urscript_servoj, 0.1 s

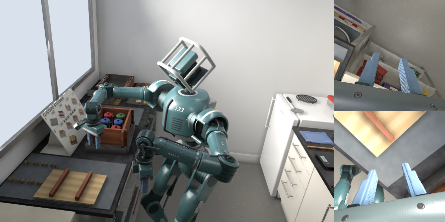R joints 88 40 -82 98 -91 97 38, 473 -169 1014, 0 0 -100, 35 -94 0, 44. L joints 96 59 -79 101 96 -105 21, 448 302 1087, 0 0 -100, 37 93 0, 34. Torso joints 418. Base. Camera 888 1045 1838, -52 -73 -44, -83 55 6
servoj([1.5309, 0.6916, -1.4268, 1.7149, -1.5825, 1.6977, 0.6580]) # right
rq_move(154) # right
servoj([1.6730, 1.0339, -1.3790, 1.7669, 1.6812, -1.8356, 0.3735]) # left
rq_move(175) # left
set_torso([0.418])
set_base([0.000, 0.000, 0.0000])

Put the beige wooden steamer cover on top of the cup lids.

servoj([1.4871, 0.5275, -1.4664, 1.4872, -1.6483, 1.6321, 0.3383]) # right
set_base([0.000, 0.000, -0.0001])
